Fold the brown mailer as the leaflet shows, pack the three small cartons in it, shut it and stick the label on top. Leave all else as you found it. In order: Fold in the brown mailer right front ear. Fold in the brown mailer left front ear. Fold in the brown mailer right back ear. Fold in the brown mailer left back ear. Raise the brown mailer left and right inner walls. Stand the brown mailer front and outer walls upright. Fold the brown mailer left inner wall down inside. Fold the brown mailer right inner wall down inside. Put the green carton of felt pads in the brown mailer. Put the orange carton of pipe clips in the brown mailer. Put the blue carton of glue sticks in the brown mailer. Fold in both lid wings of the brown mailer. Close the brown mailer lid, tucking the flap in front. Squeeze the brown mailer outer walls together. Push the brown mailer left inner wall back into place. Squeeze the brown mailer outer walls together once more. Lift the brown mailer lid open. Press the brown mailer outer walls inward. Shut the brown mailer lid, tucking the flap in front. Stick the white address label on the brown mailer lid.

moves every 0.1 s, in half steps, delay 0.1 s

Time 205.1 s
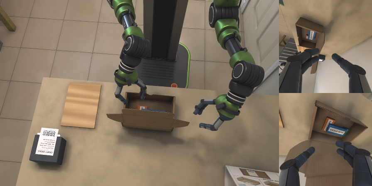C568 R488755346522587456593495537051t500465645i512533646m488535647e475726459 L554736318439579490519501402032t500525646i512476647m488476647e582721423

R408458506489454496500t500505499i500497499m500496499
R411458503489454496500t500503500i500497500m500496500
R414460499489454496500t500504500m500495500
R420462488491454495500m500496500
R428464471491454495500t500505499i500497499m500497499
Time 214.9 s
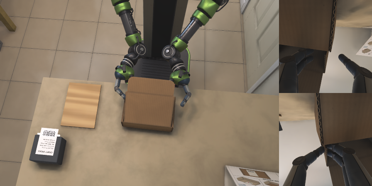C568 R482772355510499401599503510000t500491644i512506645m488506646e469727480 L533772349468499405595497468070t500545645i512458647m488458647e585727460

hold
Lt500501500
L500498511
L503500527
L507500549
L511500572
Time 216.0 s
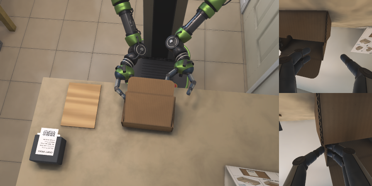C568 R482772355510499401599503510000t500491644i512506645m488506646e469727480 L541772363472499404596497472078t500548645i512453647m488453646e595726468

L541488455531468510500
L534488449532470512500
L528486446534474513500
L523486444538482516500
L519486445540492519500
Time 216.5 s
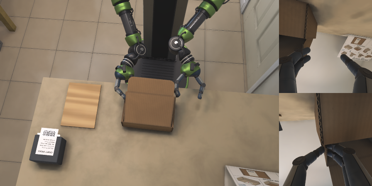C568 R482772355510499401599503510000t500491644i512506645m488506646e469727480 L552771353492521403599509494078t500548645i512453646m488453646e591726468

L514484448539502522500
L511484451537510523500
L506484455535516524500
L504484456533520525500
L503484459533522525500
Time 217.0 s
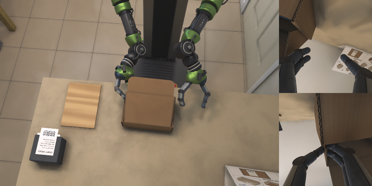C568 R482772355510499401599503510000t500491644i512506645m488506646e469727480 L554769343486543411597524496078t500548645i512453646m488453646e587726467

L503486459533524525500
L503486459531524525500
L503486459531522525500
L501486460531522525500
L499488459533524525500
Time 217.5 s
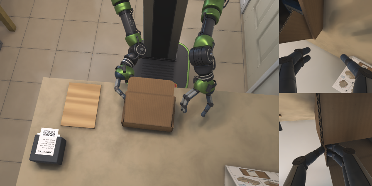C568 R482772355510499401599503510000t500491644i512506645m488506646e469727480 L554767334463558427590543489078t500548645i512453646m488453646e582727460

L495490460531528525500
Rt500510496i500485491 L491490460529530524500
L486494465525534522500
L477498469520536520500
L470502472514540520500
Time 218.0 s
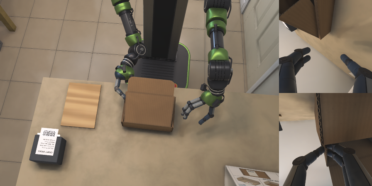C568 R482772355510499401599503510000t500491644i512505645m488506646e469727480 L552765326440563450578561484078t500548645i512453646m488453646e580726442

L461506476508542518500
L456508480503544516500
L452508482500544515500
L451510483500544515500
L447512485500544515500
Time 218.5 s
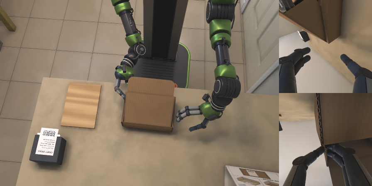C568 R482772355510499401599503510000t500491644i512505645m488506646e469727480 L542767321420556478560572465078t500548645i512453646m488453646e580721424

L440516488500540515500
L431520494500536513500
L429524499498528510500
L434524506
L451518509499508503500
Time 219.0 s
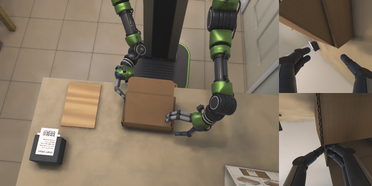C568 R482772354510499401599503510000t500491644i512505645m488506646e469727480 L530771319412548500542577452078t500548645i512453646m488453646e578716413

L473510508
hold
L496500502
hold
hold
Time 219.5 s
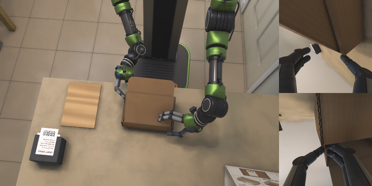C568 R482772355510499401599503510000t500491644i512505645m488506646e469727480 L524773320412547503540577450078t500548645i512453646m488453646e576716412

Rt500508498i500488494m500494498 L491498504502498499500
Rt500503499i500496498m500498499 L482496508506496499500
Rt500499500i500501500m500501500 L475496512511494500500
R502500504t500498500i500502500m500502500 L475496513513494500500
R503500516t500497500i500503500m500503500 L481496515517492499500
R507496534501502497500t500496500i500504500m500504500 L489496514518490501500
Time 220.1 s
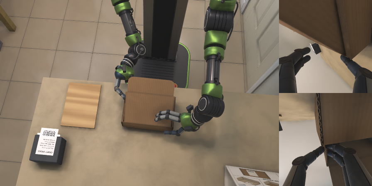C568 R483772355510499401599503510002t500488645i512508645m488508646e469727480 L520773322412547503541580457078t500548645i512453647m488453646e575716412

R514488555503504492500t500486500i500513501m500515500 L495496513515492500500
R520480568506508484500t500485500i500514501m500514500
R523478564504512480500t500491501
R521476550502514481500
R520478539501518482500i500503500
